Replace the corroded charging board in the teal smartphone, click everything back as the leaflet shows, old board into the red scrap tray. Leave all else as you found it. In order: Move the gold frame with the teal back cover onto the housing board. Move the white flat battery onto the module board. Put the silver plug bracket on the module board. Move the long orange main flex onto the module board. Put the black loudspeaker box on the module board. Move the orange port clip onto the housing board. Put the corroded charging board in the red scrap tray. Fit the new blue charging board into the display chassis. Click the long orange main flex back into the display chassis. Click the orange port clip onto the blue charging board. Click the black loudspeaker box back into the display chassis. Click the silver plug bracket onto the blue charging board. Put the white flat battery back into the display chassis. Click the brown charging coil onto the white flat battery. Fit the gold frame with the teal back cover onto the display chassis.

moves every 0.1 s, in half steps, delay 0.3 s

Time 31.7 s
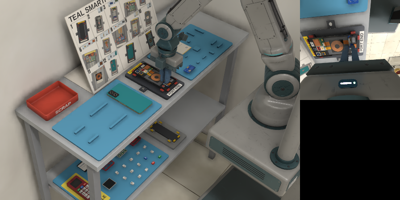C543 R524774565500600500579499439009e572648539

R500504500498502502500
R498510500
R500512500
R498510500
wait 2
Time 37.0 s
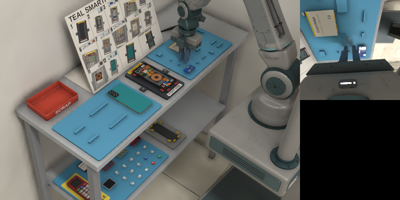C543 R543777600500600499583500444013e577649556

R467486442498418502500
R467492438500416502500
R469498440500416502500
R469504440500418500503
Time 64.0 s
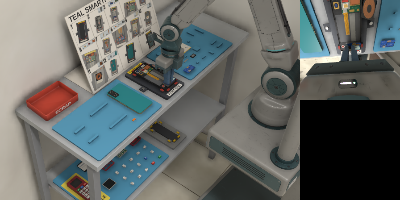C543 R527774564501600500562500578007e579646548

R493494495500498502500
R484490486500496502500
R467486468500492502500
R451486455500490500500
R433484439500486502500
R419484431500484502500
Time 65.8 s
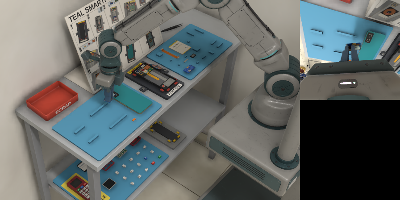C543 R470767530495600500530501595007e547666538

R394512534501484504500
R403514542501486504500
R425514543503488504500
R449510536503490504500
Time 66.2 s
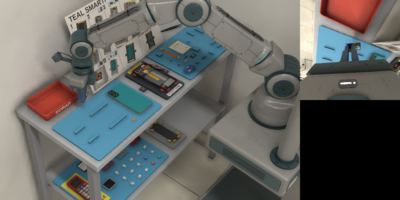C543 R448768532494600500518501598007e533685539

R471506522
R486504512500498502500
R495502505
hold
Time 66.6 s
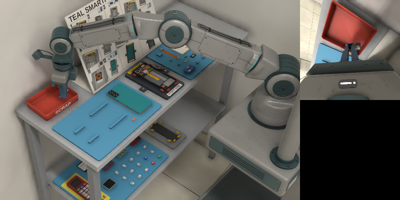C543 R434771539492600500509501600007e526702539

hold
hold
hold
hold
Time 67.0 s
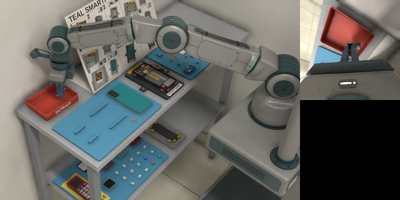C543 R433772540491600500509500600007e525703539

R498514500
R498528500500498500500
R498538500
R500534502
R500528502
R500520500
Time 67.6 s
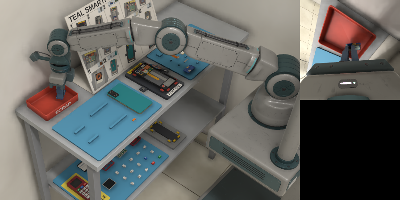C543 R432776540492600500508500600007e524706539

R500510500
R502504500500500500510
R500504500500500500508
R500504500
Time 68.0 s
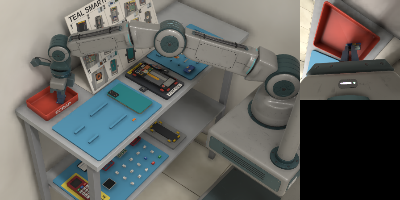C543 R432780540491600500508500600007e524707540

hold
hold
hold
R500490500
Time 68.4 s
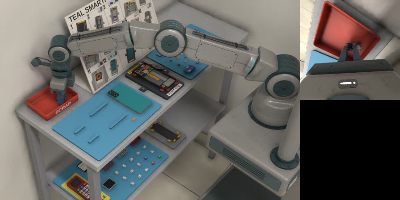C543 R432780540491600500508500600015e524707540

R500476500
R500458500
R502450500
R505462495500502500500
R516478488
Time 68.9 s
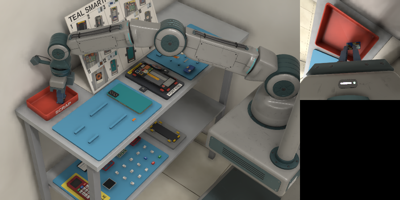C543 R432776540491600500508500600015e525706539

R535488477500504498500
R554484468498508498500
R578484464498512498500
R594486468500512498500e561392505
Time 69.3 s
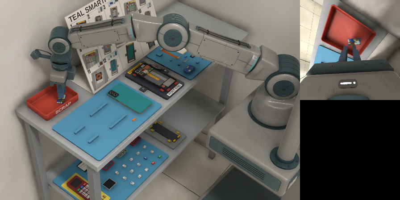C543 R435771538492600500510500600015e527697539

R606488481500512498500
R610490492500512498500
R610494508499514496500
R608496517499514496500
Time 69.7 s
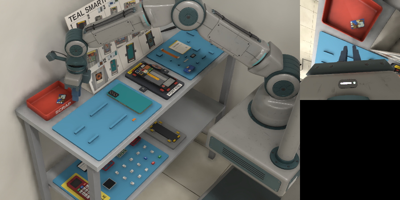C543 R453768532492600501518501598015e539677540

R605498529497514496500
R604498535497512496500
R601500544499512496500
R598502548499512496500
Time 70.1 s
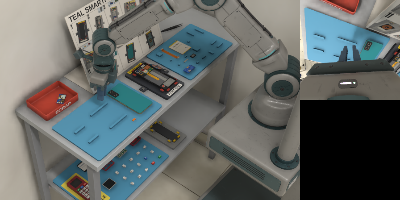C543 R475767535494600501527501596015e552661541

R595502553499514496500
R593502557500514498500
R591504559500512498500
R590506562499512496500
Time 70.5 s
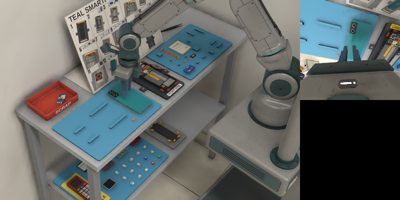C543 R495767544496600500536501593015e565652543

R586506566499512496500
R585508569500514498500
R585510571500514498500
R583510571499514496500
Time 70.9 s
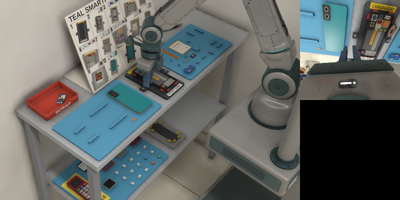C543 R513768556497600500544501590015e575647546

R581512571499512496500
R579512573500512498500
R577514572500512498500
R571516571500512498500
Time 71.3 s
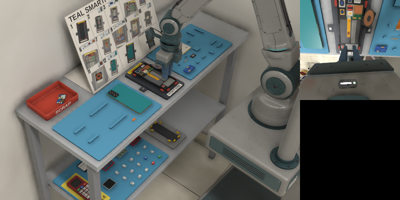C543 R530770570499600500553501585015e583645549

R557518556500510498500
R542516540500508498500
R524510523
R512506512
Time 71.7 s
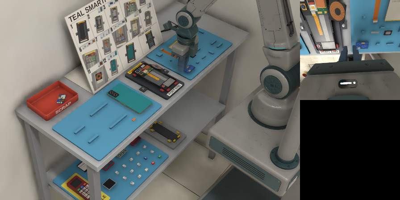C543 R544774584499600500559501581015e588645554

hold
hold
hold
hold
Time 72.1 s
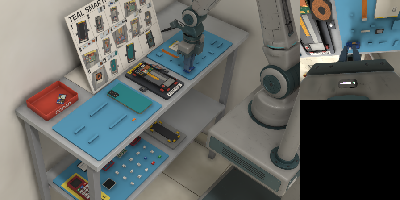C543 R547775587500600500561500580015e588645556

hold
R500510498
R500518498
R500518498
R500510500
hold
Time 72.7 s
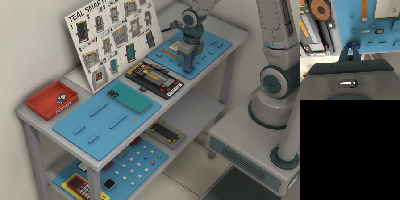C543 R547777587500600500561500580015e587646557

R500502500
R500502500500500500484
hold
hold
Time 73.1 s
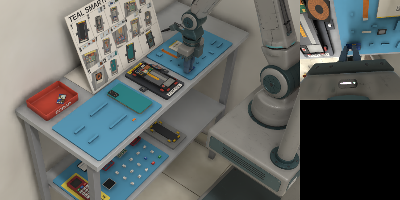C543 R547778587500600500561500580011e586646558

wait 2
R500498500
R500494500
R500486500
R500480500
R497482496
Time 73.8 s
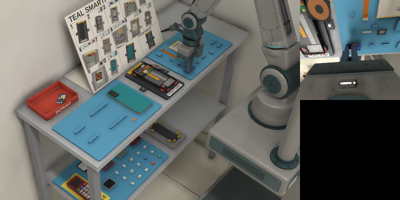C543 R547778587500600500561500580007e586646558

R490484489
R478484475500502500500
R466482460
R454486446
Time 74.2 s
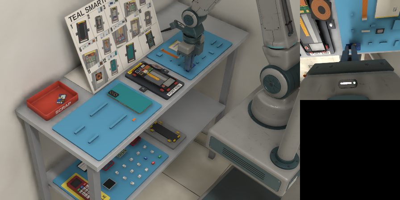C543 R547775586500600500561500579007e588645555

R444492435
R442500432
R444508435
R456512448500502500500
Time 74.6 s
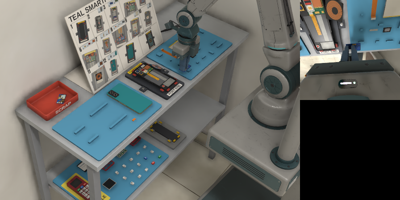C543 R539772578500600500561500579007e586644550

R469512464
R483510480
R493508491
hold
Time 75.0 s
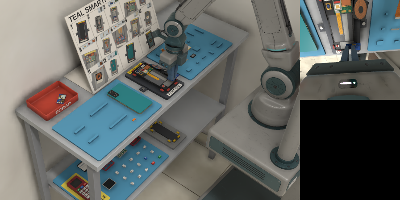C543 R529773566501600500562500579007e579646548

hold
hold
hold
hold
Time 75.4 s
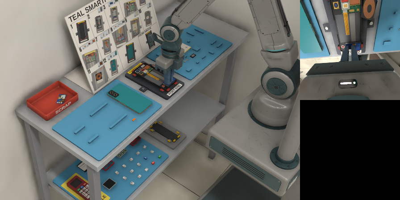C543 R528775564500600500562500578007e578646548

R498504500
R498508500498500500500
R498510502
R500508502
R500512502
R500518502
R500518500
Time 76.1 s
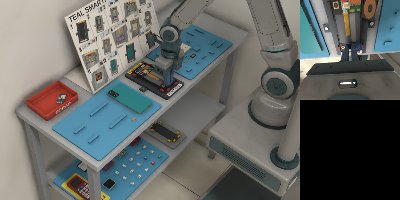C543 R527776564501600499562500578007e577647549

R500520500
hold
hold
R500508500
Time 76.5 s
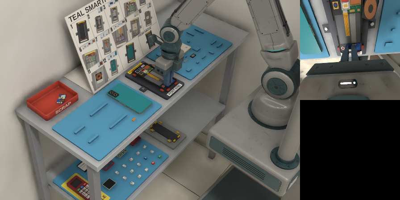C543 R527776564500600499562501578007e576647549

R502498500
R502496500
hold
hold
hold
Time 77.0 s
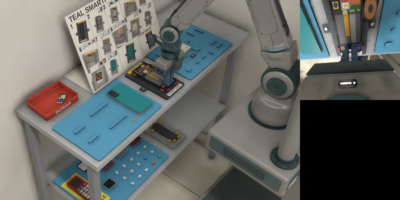C543 R527776564500600499562501578007e577647549

hold
R500496500500500500510
R500496500500500500505
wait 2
R500496500
